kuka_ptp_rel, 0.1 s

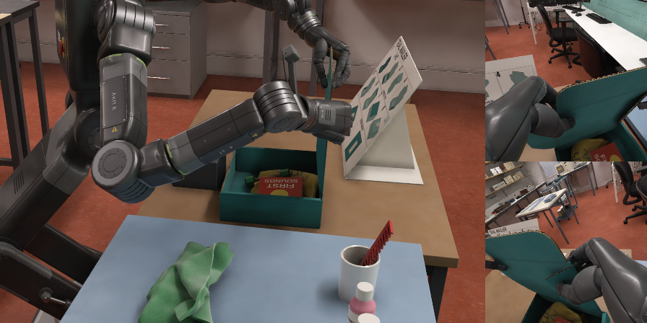R joints -17 47 51 108 97 -68 30, 379 -460 1008, 35 79 -50, 91 -41 0, 12, tips 14 29 124, 21 56 125, 4 57 125, -12 57 122, -28 54 109. L joints 96 -10 -91 67 83 -40 65, 460 -310 1028, -29 -53 -80, -87 49 0, 1, tips 14 -36 125, 18 -52 126, 4 -52 124, -12 -52 120, -29 -50 109. Torso joints 282. Base. Camera -210 -1507 1468, 33 84 -43, 94 -35 3

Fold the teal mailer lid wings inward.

R: GRIP(10.0)
R: SET_thumb({thumb_x 0.5, thumb_y -1.1, thumb_z 0.5})
L: GRIP(5.0)
L: SET_thumb({thumb_x 0.0, thumb_y 1.7, thumb_z 0.1})
L: SET_index({index_x -0.2, index_y -1.5, index_z 0.1})
L: SET_middle({middle_x 0.1, middle_y -1.5, middle_z 0.0})
L: SET_ring({ring_x 0.0, ring_y -2.0, ring_z 0.0})
L: SET_little({little_x 0.6, little_y -1.4, little_z 0.0})
